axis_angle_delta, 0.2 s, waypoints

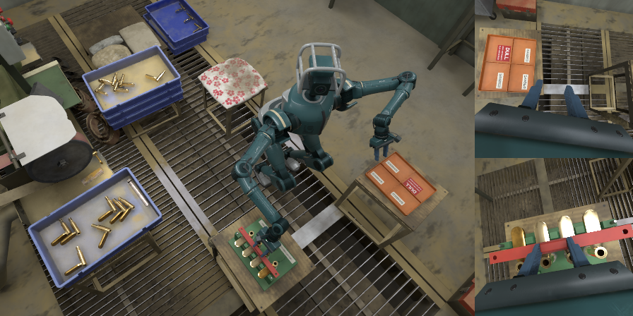R 494 -582 692, 6 -49 -87, -99 -12 0, 49. L 429 197 812, 53 -5 -85, -8 -100 1, 44. Base. Camera 720 -884 2259, -40 26 -88, 51 86 2

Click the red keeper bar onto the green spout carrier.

right position: 0.2 -0.8 0.0; rotation: -0.92 -0.39 0.00 0.3; gripper: 4.0
left position: 0.0 0.1 0.0
base: 0.1 0.1 0.0
